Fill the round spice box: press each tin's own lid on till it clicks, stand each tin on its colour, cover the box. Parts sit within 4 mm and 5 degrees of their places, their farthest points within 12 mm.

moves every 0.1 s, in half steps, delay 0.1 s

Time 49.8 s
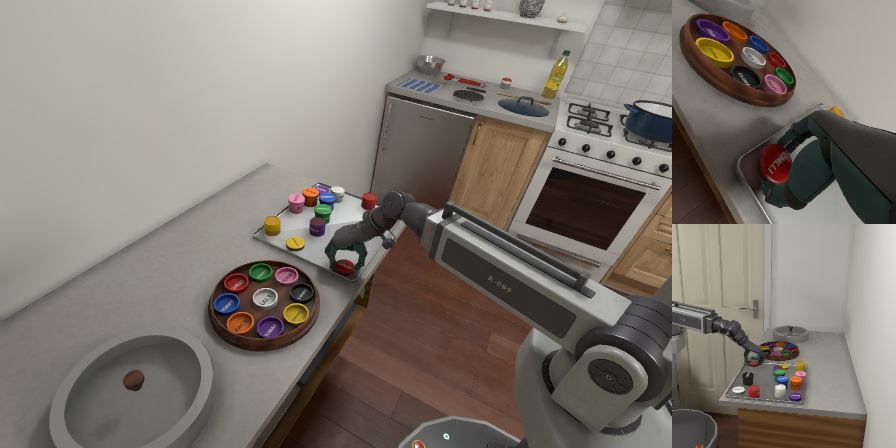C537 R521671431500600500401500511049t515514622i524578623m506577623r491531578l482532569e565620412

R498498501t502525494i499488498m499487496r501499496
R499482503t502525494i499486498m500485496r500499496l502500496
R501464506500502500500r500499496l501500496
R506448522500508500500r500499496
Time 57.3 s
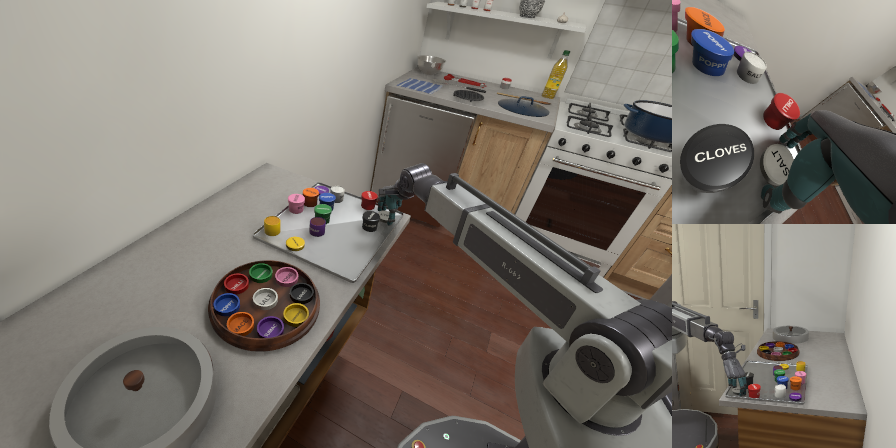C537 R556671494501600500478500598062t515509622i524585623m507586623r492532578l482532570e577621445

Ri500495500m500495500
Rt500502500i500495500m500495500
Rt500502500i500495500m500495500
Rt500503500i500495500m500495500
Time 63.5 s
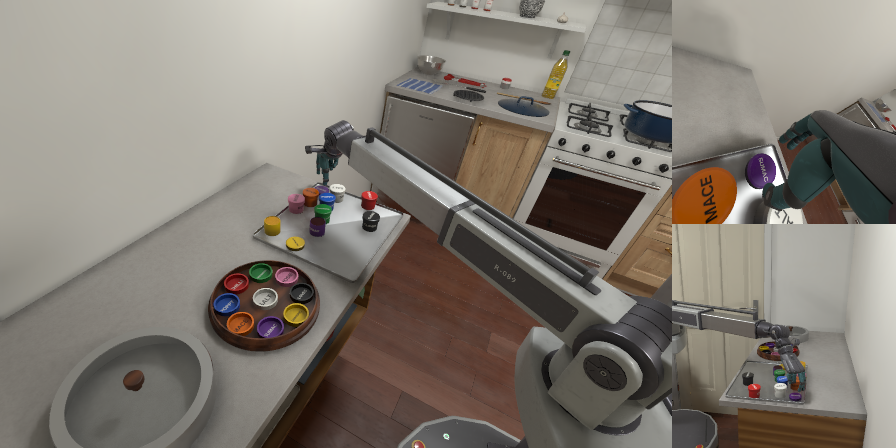C537 R502659526501600500478500598060t515510622i524585623m506585623r492532578l482532570e527610479

R496516497500502500500
R496530497500506500500
R495542498500506500500
R497544499
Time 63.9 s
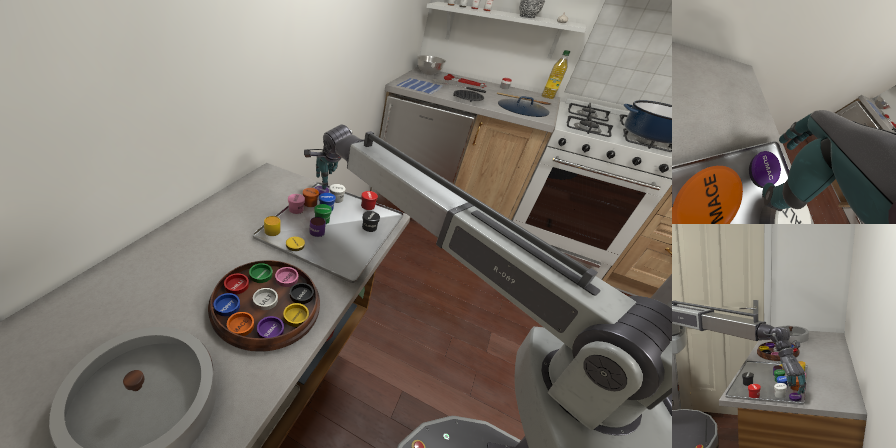C537 R502664526501600500481500598060t515510622i524585623m506585623r492532578l482532570e526615479

R497538499
R499530498
R499518498
R499512498
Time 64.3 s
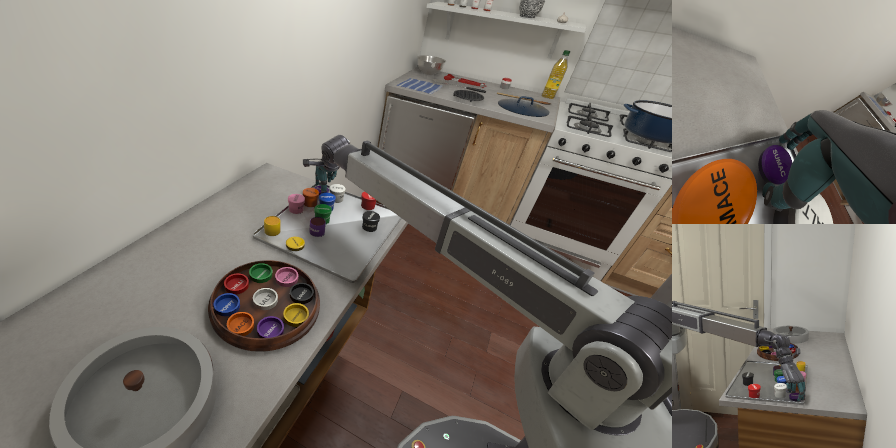C537 R502671526501600500481500598060t515510622i524585623m506585623r492532578l482532570e526620479

hold
Rm501500500
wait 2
Rt500504500i500497500m500497500
R498502501t500505500i500495500m500495500
hold
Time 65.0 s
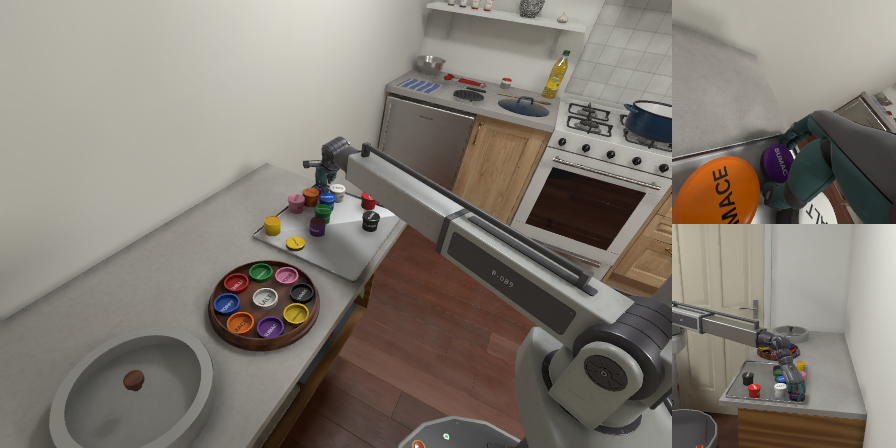C537 R502671526501600500481500598057t515511622i524583623m507582623r492532578l482532570e526621479

Ri500496500m500495500
Ri500496500m500495500
Ri500495500m500495500
Rt500499500i500495500m499500500
Rt500501500i500499500m500499500
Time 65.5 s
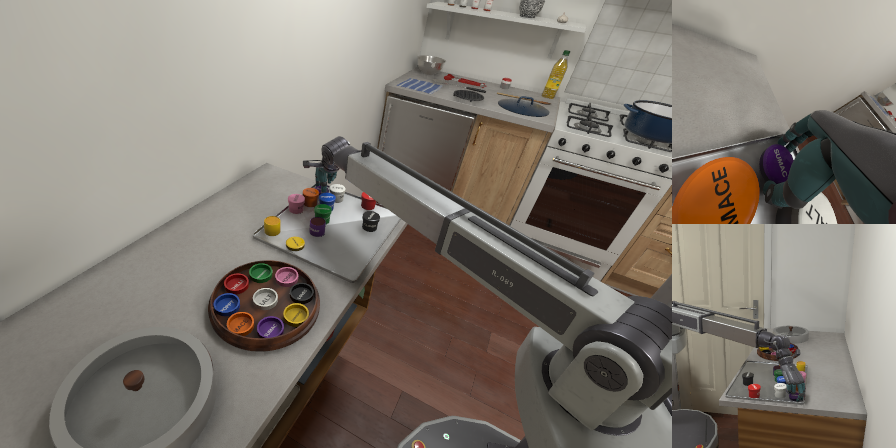C537 R502671526501600500481500598051t515512622i524577623m506578623r492532578l482532570e526621479

Rt501511499i500497500m500495499r500499498l500500499
R499502498t501521496i499492499m500490497r500499496l501499497
Rt502527493i499488498m499487496l502499496
Rt502526494r500499496l502499496
R497492499t502526494i499486499m500486497r500499496l502500496
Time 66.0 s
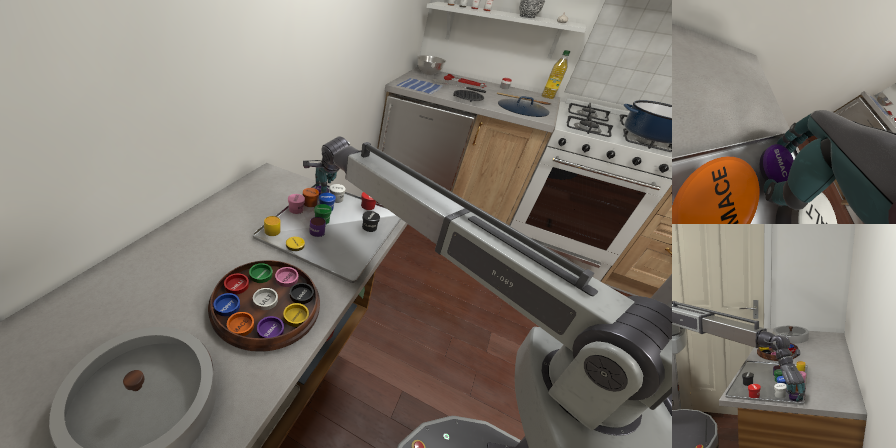C537 R502671526501600500481500598047t515515622i524577623m506577623r492531575l483531567e526621479

R499472498i499486498r500499496l501499496
R498446490500496500500r500499496l501499496
R498422477500492500500i498487498r500499496l500499496
R497416455500484500500r500499496
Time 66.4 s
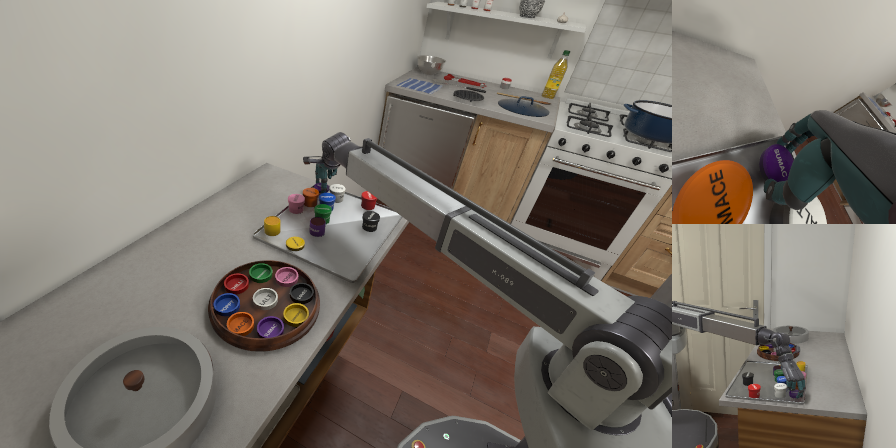C537 R502664525500600500479500598047t515514622i525576623m506577623r492530571l484530562e527612477

R497422433500474500500r500499496l500500498
R496442418500466500500r500499496l501501498
R498462410500462500500
R497478409500462500500r500500496l500501498
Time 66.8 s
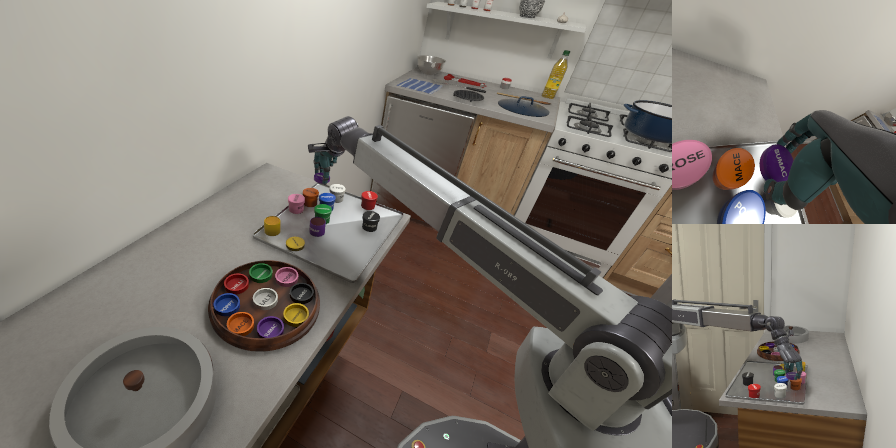C537 R502650510500600501461500592047t515514622i524576623m506577623r492528567l484530558e532602465

R496492407500462500500
R496500407498462501500
R496502407497462499500
R497506409497462499500
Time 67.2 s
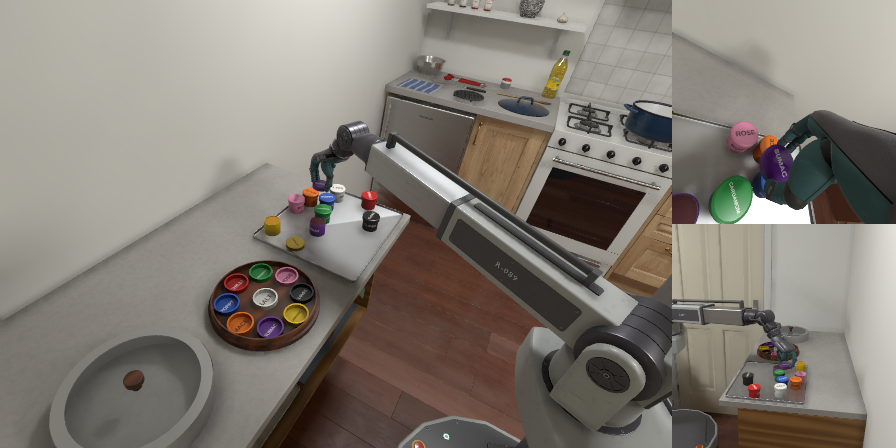C537 R501648491500600501437499578047t515514622i524576623m506577623r492529565l483531556e538601451

R497512409498462501500
R496522416498466501500
R496532427500470500500
R498538448499478498500
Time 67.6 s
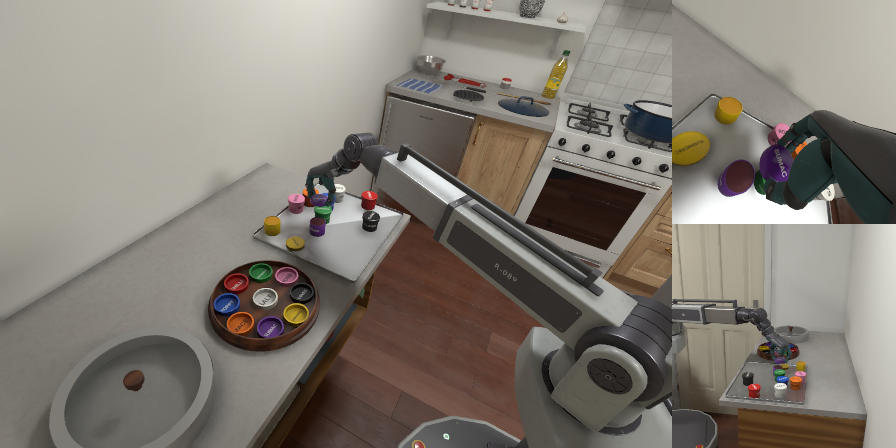C537 R501651473500600501420500560047t515514622i524576623m506577623r492529565l483531556e542604439

R499534474
R497522493
R497512499498500501500
R498506501
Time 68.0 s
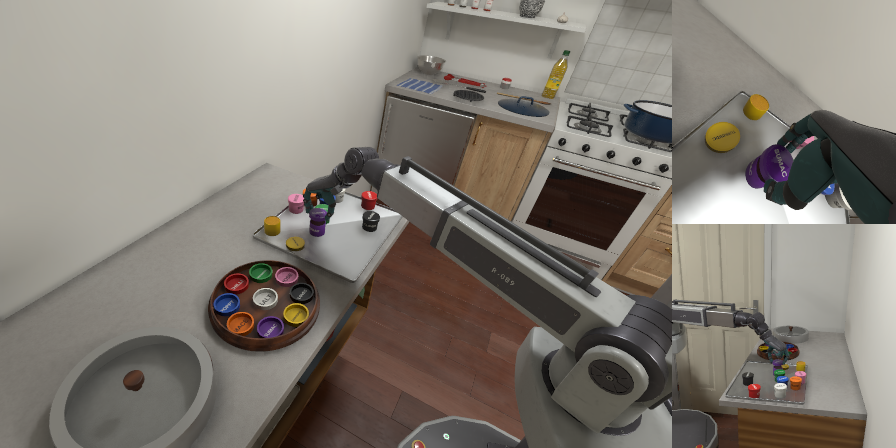C537 R501657468501600501416500554047t515514622i524576623m506577623r492529565l483531556e543608437

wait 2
R499500498
hold
R499504498
R498510501
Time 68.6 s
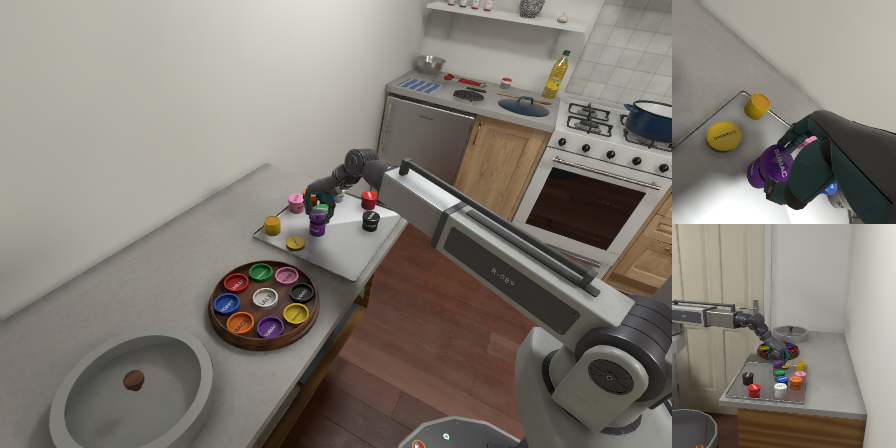C537 R501657468500600500416500554047t515514622i524576623m506577623r492529565l483531556e543609438

R498516501
R498520501
R499520498
R499518498
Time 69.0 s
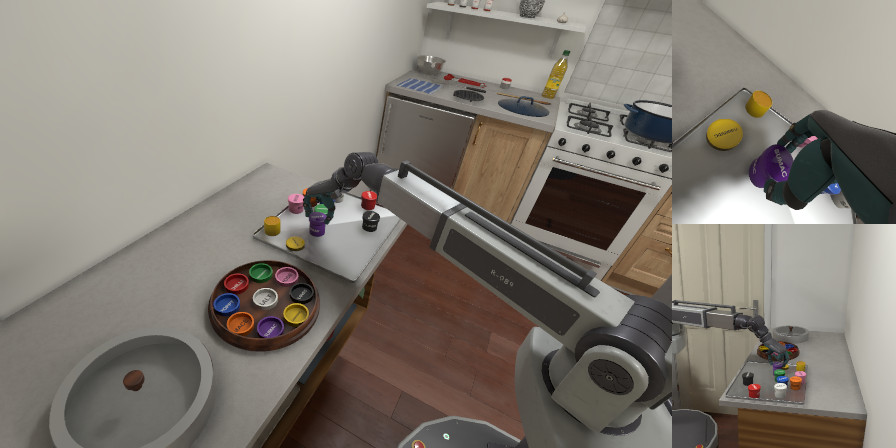C537 R501661468500600500416500554047t515514622i524576623m506577623r492529565l483531556e543612438

R499512498
R498506501
hold
hold
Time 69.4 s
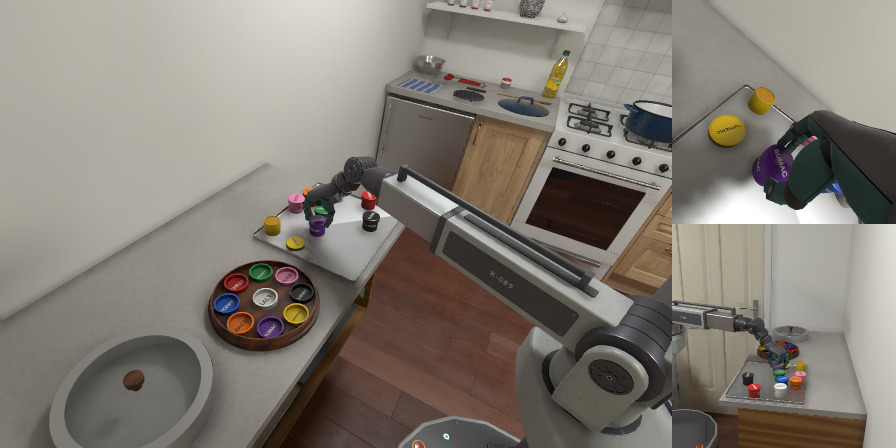C537 R501663468500600500416500554047t515514622i524577623m506577623r492529565l483531556e543613438

hold
Rt501514498i499494500m500493499
Rt501500500i500501500m500499500r500500501
Rt500499500m500501500r500500499
Rr500500499
Rt500499500i500501500m500501500r500500499
Rm500501500
Rt500495500i500505500m500505500r500500501l500500501
Rt499492499i500508500m500509499r499501505l500500502
Rt499495499r499501506l499500507
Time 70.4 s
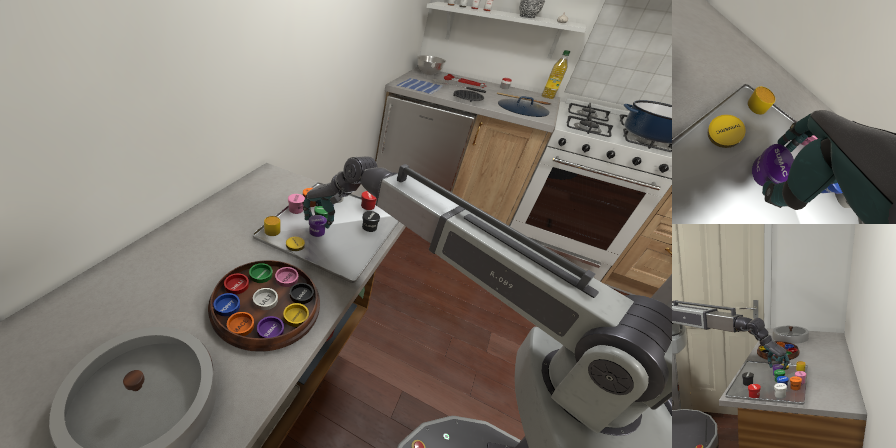C537 R501663468500600500416500554056t516510623i524581623m507581623r492528566l483531557e543614438

Rt500499500m500504500l499501510
Rt500502500r500502508l499501510
Rr500501503l500500505
R496492497r500501503l500501502
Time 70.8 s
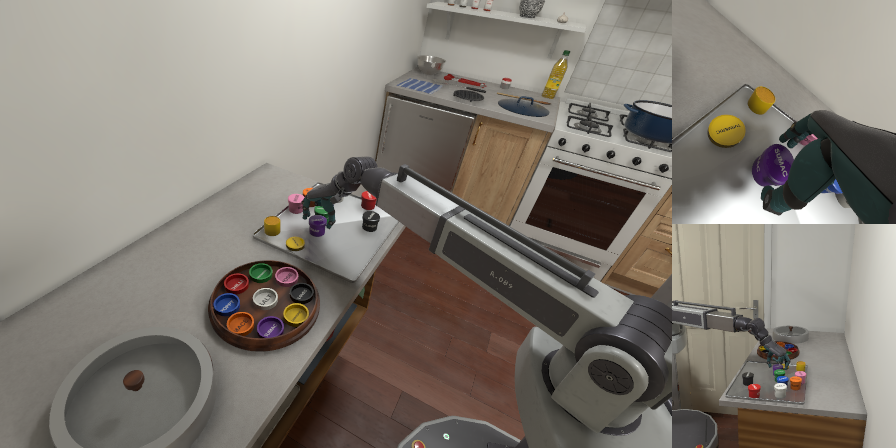C537 R501663468500600500416500554065t515507622i524587623m507587623r492530574l482532567e543614438

R492480493500502500500r500501503l500501502
R480474476500510500500
R461480454500520500500l501500503
R444488438500526500500
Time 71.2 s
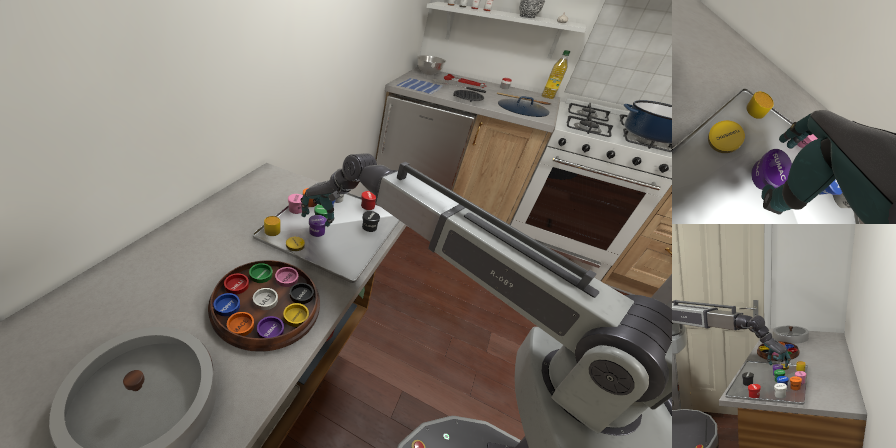C537 R498659465500600500418500558064t515508622i524587623m507587623r492531578l482532569e539610432

R441496435502528499500
R449500444502524499500
R465502463500516500500
R480504481498510501500
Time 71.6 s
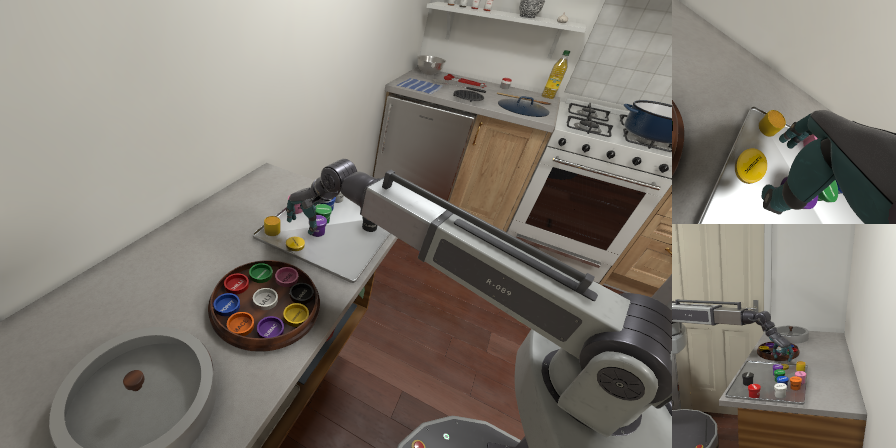C537 R488658453500600501430500572064t515508622i524587623m507587623r492532578l482532570e528610419

R491506491
hold
hold
hold
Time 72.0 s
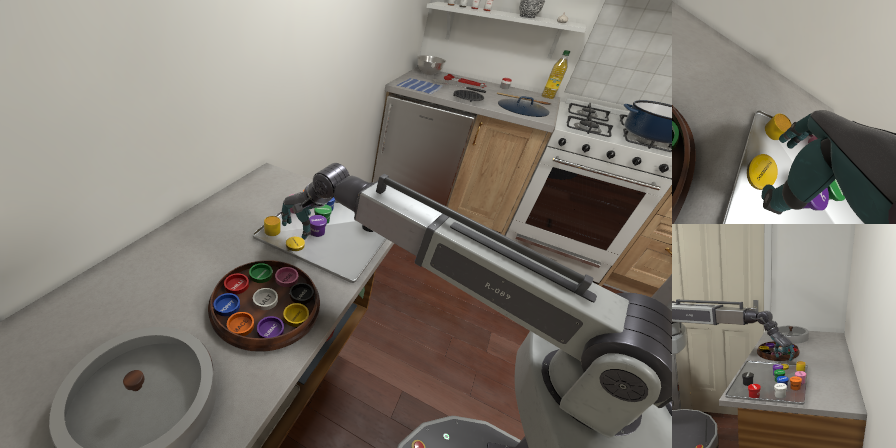C537 R486659451500600500432500574064t515508622i524587623m507587623r492532578l482532570e527610418

hold
hold
R499502503
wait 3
R500516500
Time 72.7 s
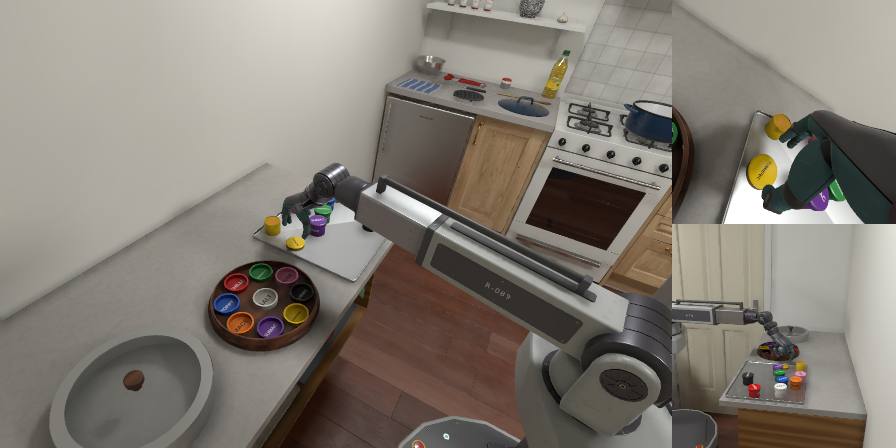C537 R486659452500600500432500574064t515508622i524587623m507587623r492532578l482532570e527610418

R500534500
R498548501
R498552501
R498542501
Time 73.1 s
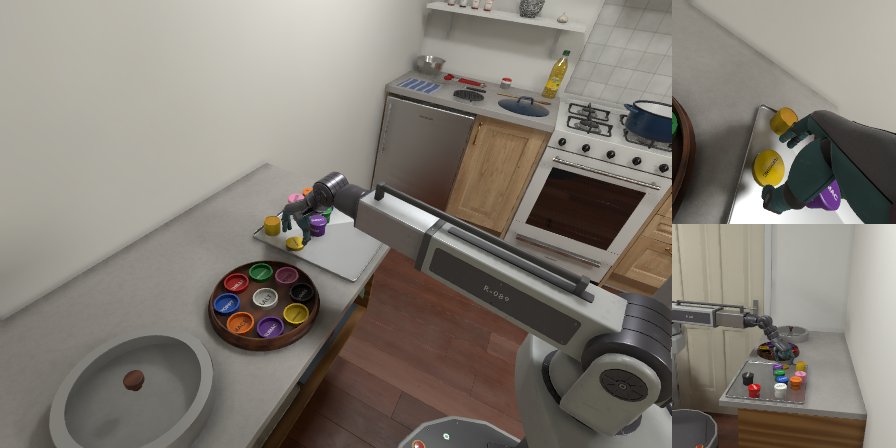C537 R486668452500600500432500574064t515508622i524587623m507587623r492532579l482532570e527618418

R500528500
R500512500
hold
hold
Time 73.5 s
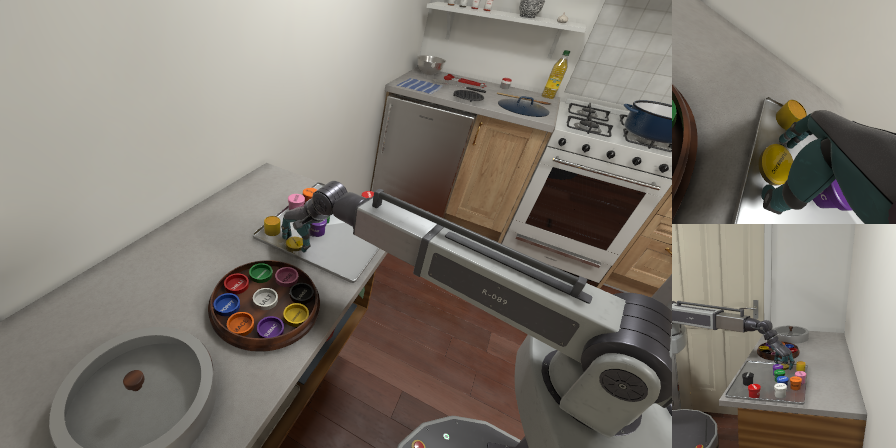C537 R486671452500600500432500574064t515508622i524586623m507587623r492532579l482532570e528621418

Rt500501500i500498500m500498500
Rt500504500i500495500m500495500
R499502498t500504500
Rt500504500i500496500m500495500
Rt500503500i500495500m500494500
Rt500503500i500495500
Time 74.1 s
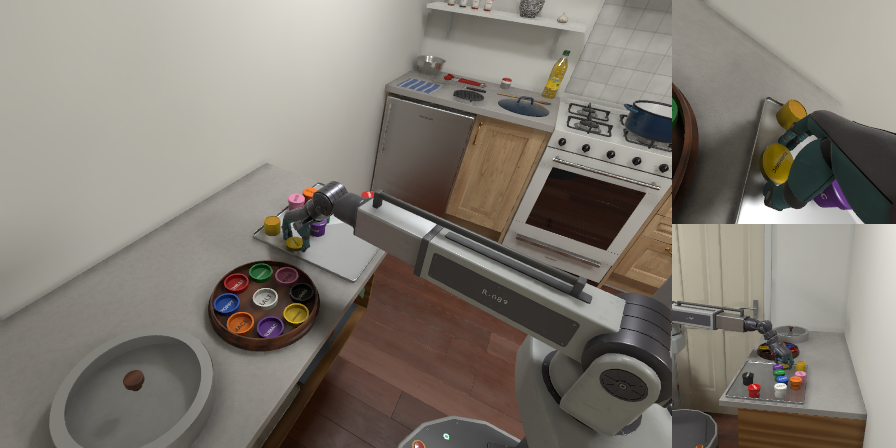C537 R486671451500600500432500574054t515512622i524581623m507581623r492532579l482532570e528621418

Rt500503500i500495500m500494500
Rt500499500i500495500m500494500
Rt500501500i499499500m500499500
Rt501511499i499496500m500495499r500499498l500500499
Rt501521496i499492499m499492497r500499496l501499497
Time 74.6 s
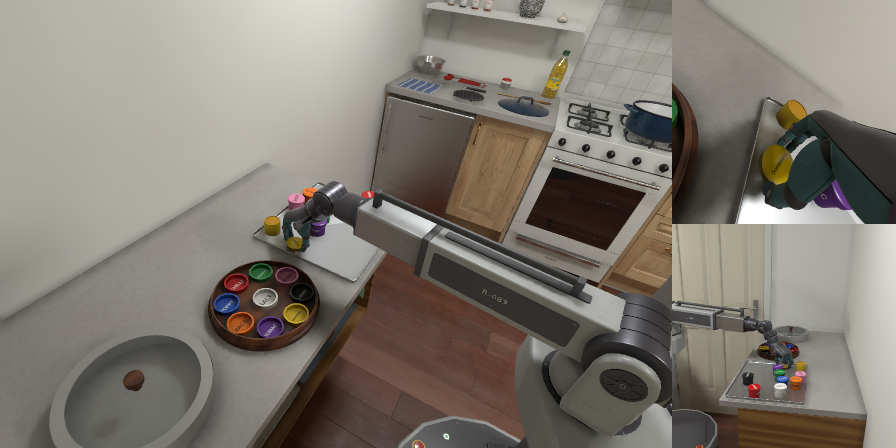C537 R486671451500600500432500573050t515512622i524577623m507577623r492532578l482532570e528621418

Rt502527494i499488498m499488496l501499496
R498498501t501525494i499487498r500499496l502499496
R496480502t501525494i498485498m500486496r500499496l502500496
R495458503r500499496l501500496
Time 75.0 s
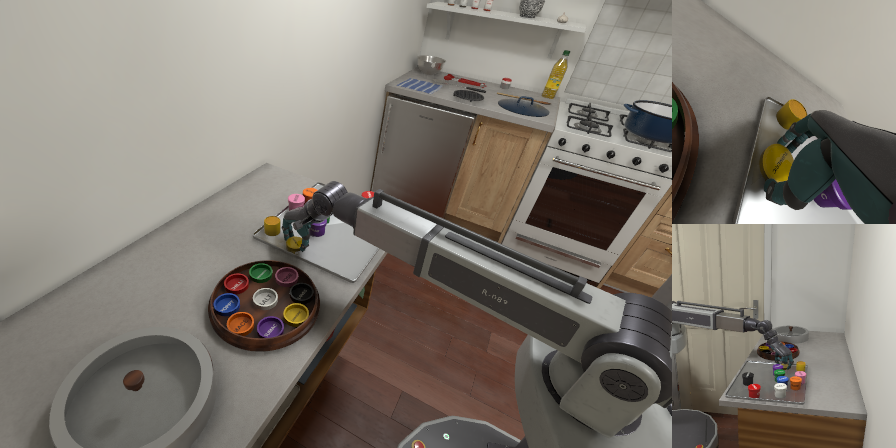C537 R486671452500600500432500574047t515515622i524577623m506577623r492530575l483531566e528620418

R486436509r500499496l501499496
R474424519r500499496l500499496
R454436535r500499496
R438460547r500499496l500500498
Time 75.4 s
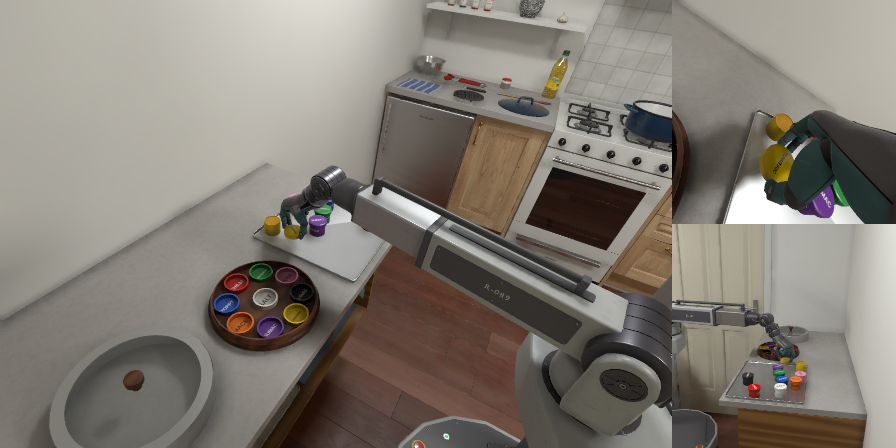C537 R483658454500600500432500574047t515515622i524577623m506577623r492529570l484530560e522608422

R430486553i499486498r500499496l501501498
R434502549
R455510532m500486497r500500496l500501499
R476514516
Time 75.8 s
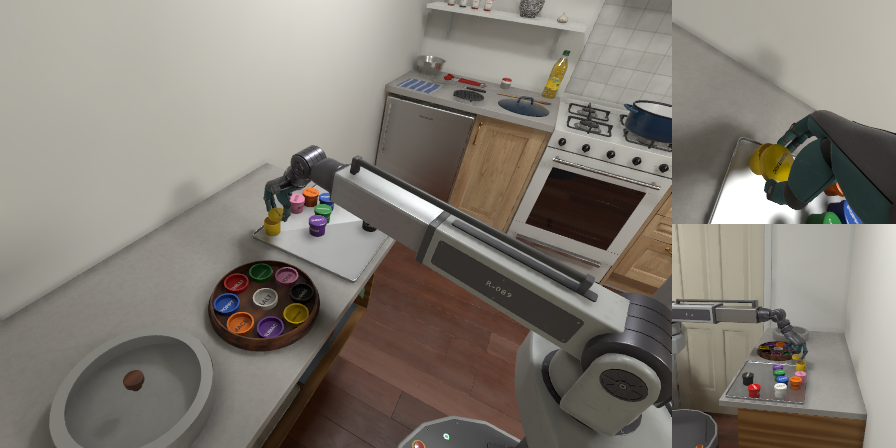C537 R469655464500600500432500574047t515515622i524576623m506577623r492528567l484531558e510607432

R493512503
R498508501
hold
hold
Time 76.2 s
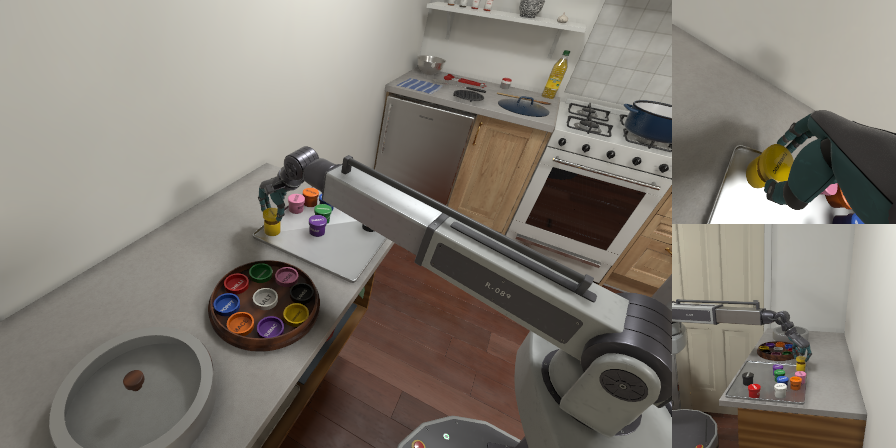C537 R468657465500600500432500574047t515515622i524576623m506577623r492528565l483531557e509609432

hold
R499508498
R499514498
R499518498
R500520500
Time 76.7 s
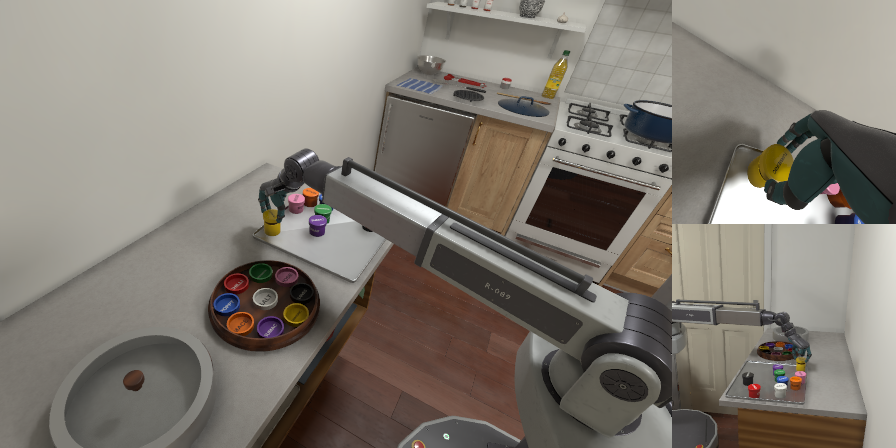C537 R468659465500600500432500574047t515515622i524576623m506577623r492528565l483531557e509611432

R500520500
R498518501
hold
hold
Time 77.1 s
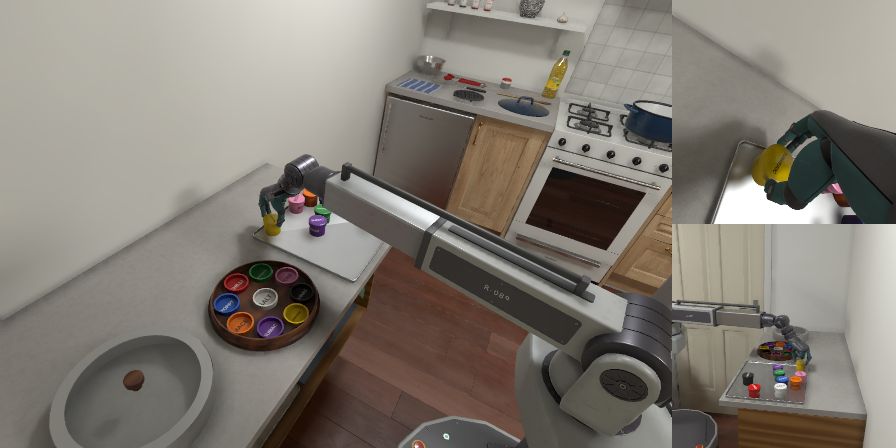C537 R468663465500600500432500574047t515515622i524576623m506576623r492528565l483531557e509613432

hold
Rt502520496i498490499m500490497
Rt500507499i499497500m500497499r500500499
Rt500499500i500501500m500501500r500500499
Rr499500500
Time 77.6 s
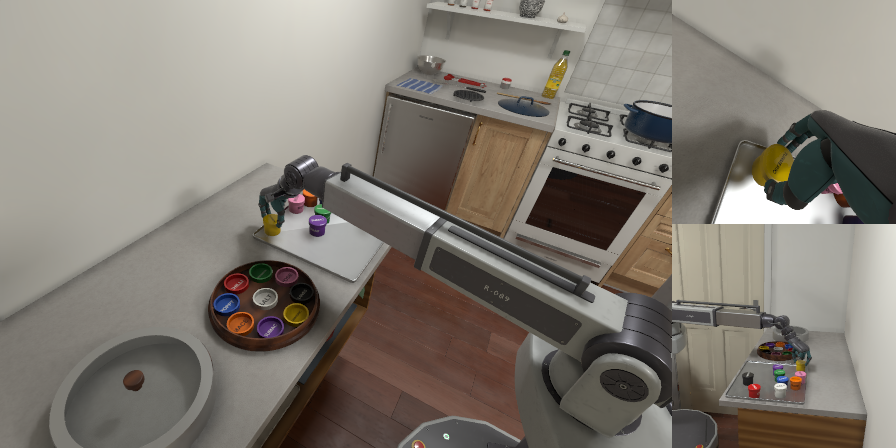C537 R468663465500600500432500574050t515513622i524578623m506578623r492528565l483531557e509613432

Rt500499500r499500500
Rt500499500i500501500m500501500r500500499
Rt500497500i500503500m500503500r501500500
Rt500494500i500508500m500509500r500500503l500500503
Ri500507500m500507500r499501505l500499505
Rt500498500r499501505l499501509
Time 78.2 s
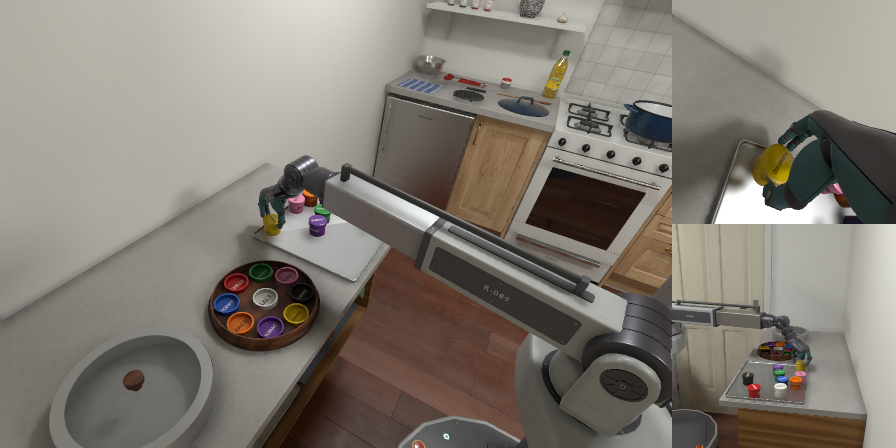C537 R467663465500600500432500574062t515508622i524585623m506585623r492528568l483531559e509614432

Rt500502500i499501500l500501506
R499492498r500501503l500501504
R499484498r500501503l500501502
R500480500r500501503l500501502
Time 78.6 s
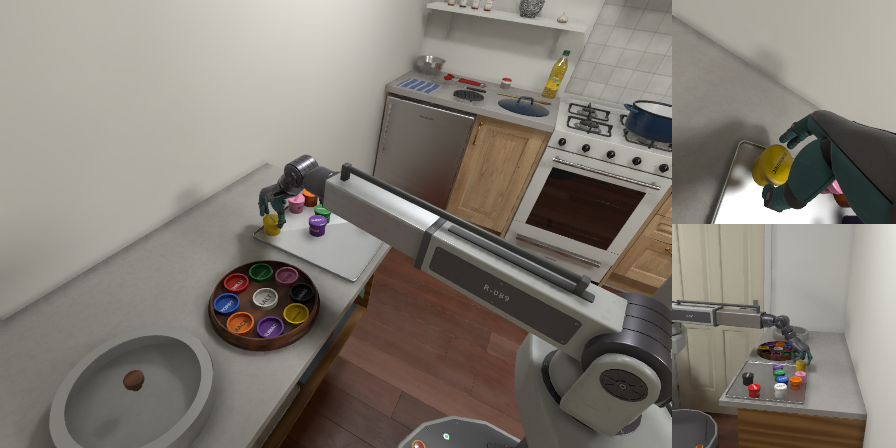C537 R467661465500600500432500574062t514509622i524586623m506586623r492530573l482531565e509612432

R500482500r500501503l500501502
R500486500r500501503l500501502
R498490501l500500504
Rl500500504
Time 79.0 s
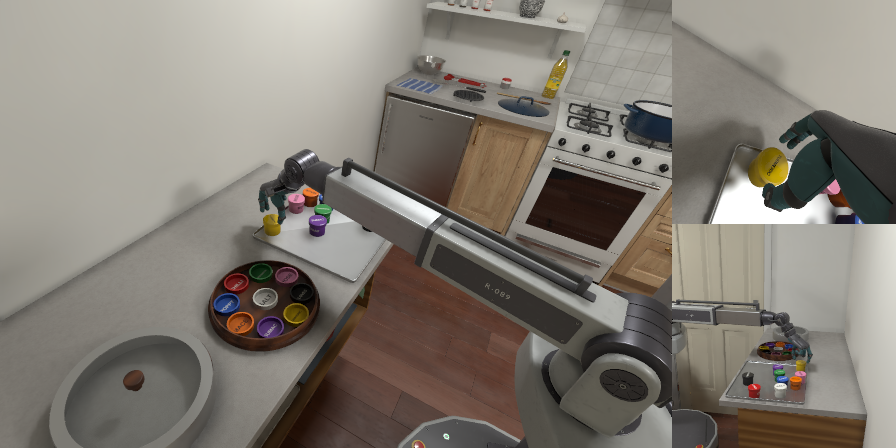C537 R468658465500600500432500574061t514510622i523586623m506586623r492531577l482532568e509609432

Rr500500501
R499500498
hold
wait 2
R507492514t501503500i500497500m500496500
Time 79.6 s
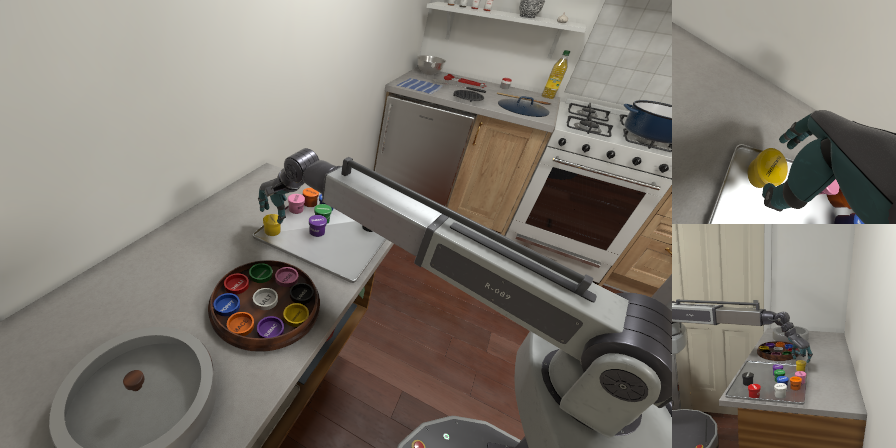C537 R468658465500600500432500574061t514510622i523586623m506586623r492531578l482532570e509609432

R516486534t501505500i500495500m500495500
R531488561m500495500
R539494579i500496500m500494500
R545498591i500496500m500494500
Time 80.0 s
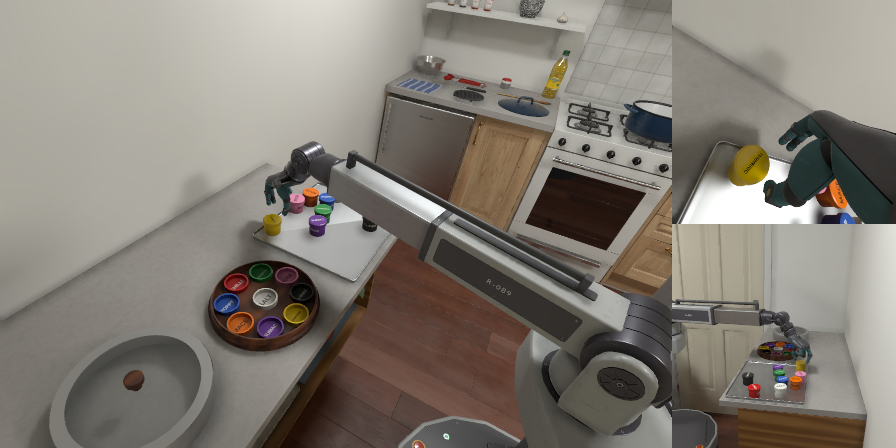C537 R473656477500600500432500574052t515514622i523581623m506580623r492531578l482532570e514607442

R545500591t500501500i500496500m500494500
R539504579t500502500i500495500m500494500
R531508561502500499500t500503500i500495500m500494500
R519508535t500503500i500495500m500494500
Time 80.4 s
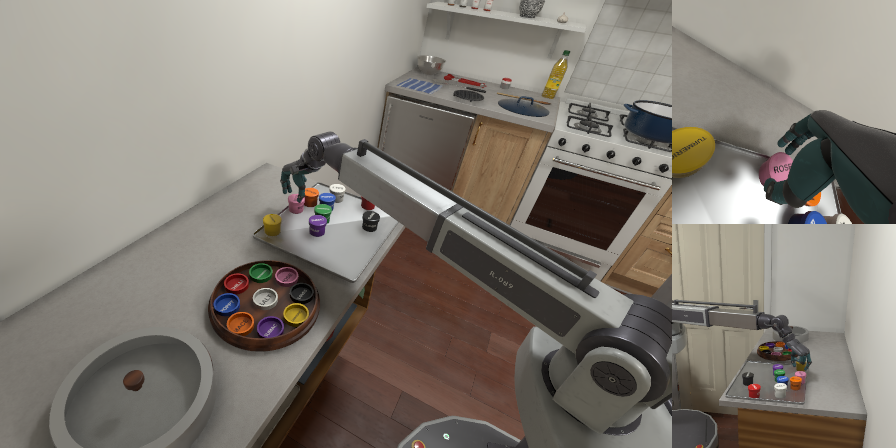C537 R482656493500600500432500573043t516516622i523575623m506573623r492531578l482532570e520608457

R510506517t499504500i500494500m500494500
R502504504i500494500m500494500
Rt500505500i500494500m500494500
Rt500506500i500494500m500494500
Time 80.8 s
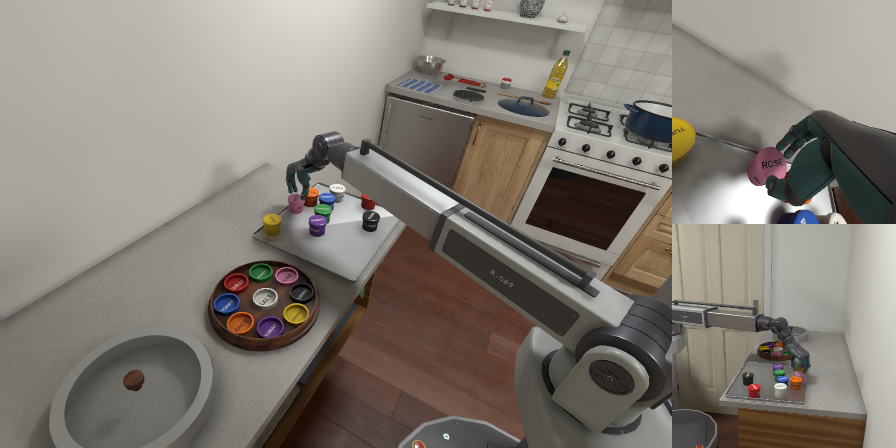C537 R483657495500600500432500573032t515520622i523568623m506565623r492531578l482532570e522609459

Rt500506500i500494500m500494500
Rt500506499i500494499m500494499
Rt500506499i500494499m500494499
Rt500506500m501494500
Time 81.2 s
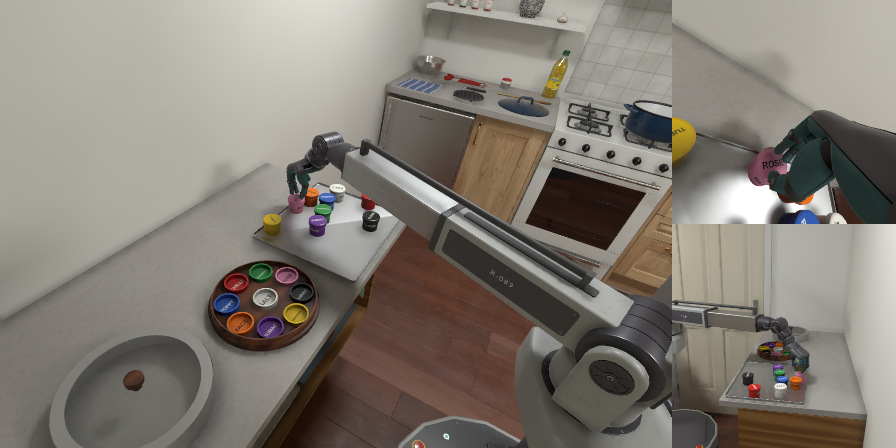C537 R483657495500600501432500573017t515527622i523561622m506558623r492531578l482532570e522609459

Rt500505500
Rt500505500i500498499m500496500
Rt500505500i500496499m500496500
Rt500505500i500498500
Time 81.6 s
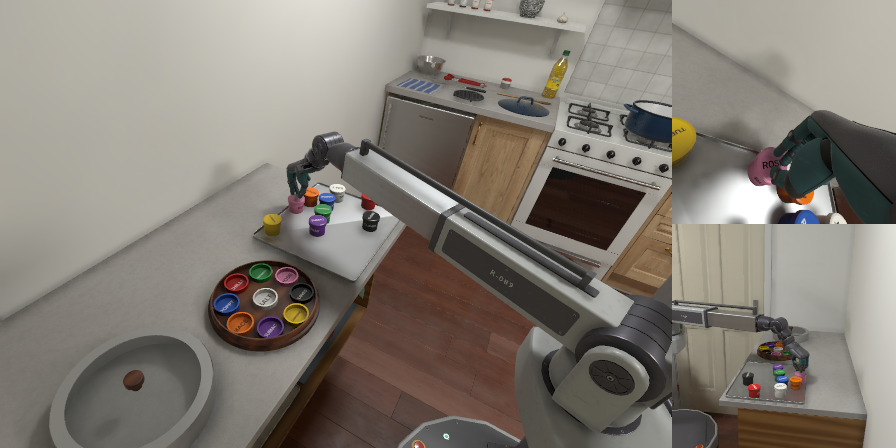C537 R483657495500600501432500573007t515533622i523557622m506553623r492531578l482532570e522609459

Rt500505500i500502501
Rt500505500i500502501
R499504498t500505500i500498500
R499510498t500505500i500496499
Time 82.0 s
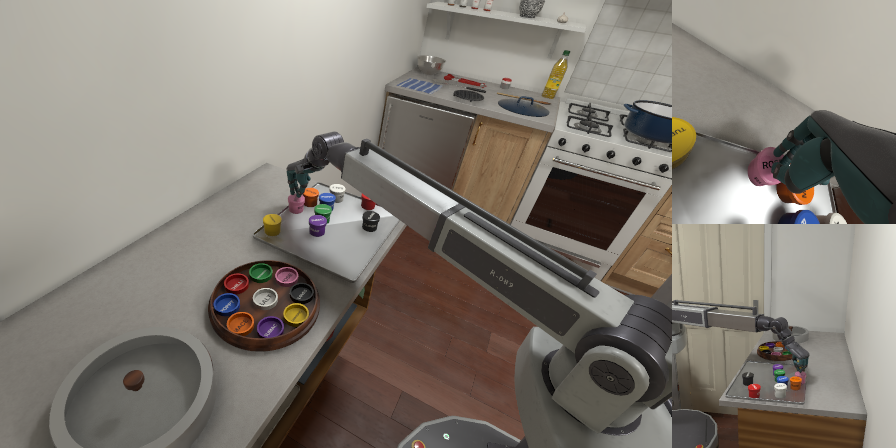C537 R483658495500600501432500573000t515539622i524558622m507551623r492531578l482532570e522609459

R499518498t500505500i500496499
R499524498i500496499
R499526498t500505498i500498500m499497499r500500499l501500500
R499538498t501511495i499496499m499494497r500499496l501500497
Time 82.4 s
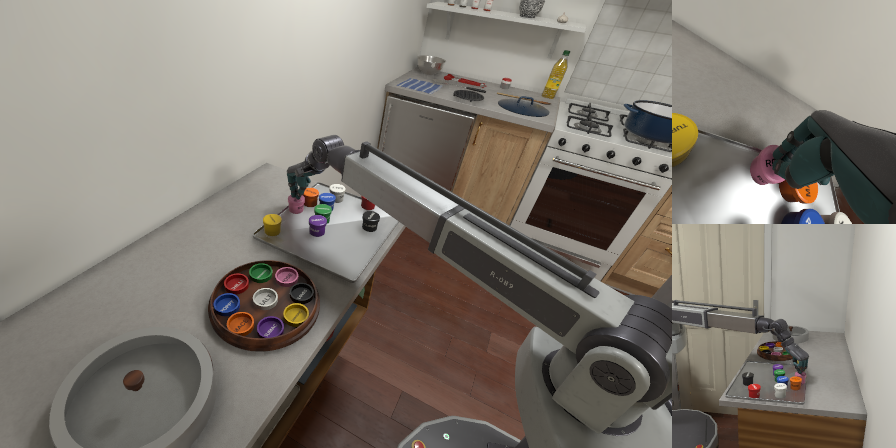C537 R483660495500600501432499573000t515542622i524553621m507552623r492531578l482532570e522611458

R499542498t502518492i498493498m499490495l502499496
R499542498t502518492r500499496
R498534501r500499496l502499496
R495520503r500499496l501499496
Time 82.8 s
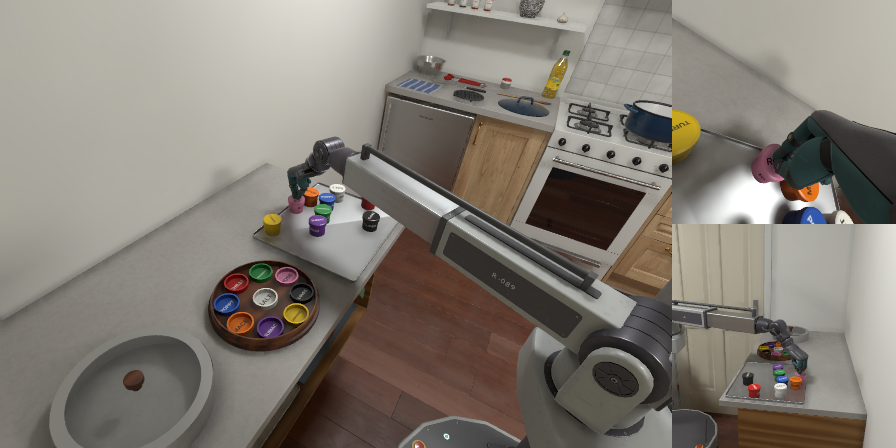C537 R483660494500600501432499573000t516544621i523551620m507550622r492530574l483531566e522612458

R495506504m498492496r500499496l501499496
R495492504r500499496l501499496
R501482506r500499496l501500497
R511474510r500499496l501500497
